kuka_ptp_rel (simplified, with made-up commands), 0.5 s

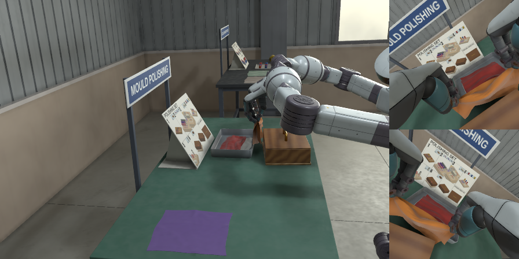R joints 135 72 -81 109 76 -77 38, 744 -398 192, 0 0 -100, 100 0 0, 0, tips 19 50 154, 30 60 154, 5 60 154. L joints 137 8 -83 93 65 -93 82, 748 -211 193, 0 0 -100, -100 1 0, 0, tips 20 -45 151, 31 -55 152, 6 -57 153. Torso joints 292. Base. Camera 628 1549 733, 22 -92 -31, -98 -21 -6

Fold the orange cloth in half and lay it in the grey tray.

R: PTP_REL {A1 -2.84, A2 2.83, A3 -0.62, A4 0.03, A5 -0.86, A6 3.65, A7 -2.12}
L: PTP_REL {A1 -1.47, A2 -2.81, A3 -2.16, A4 -1.33, A5 -1.68, A6 1.45, A7 2.21}
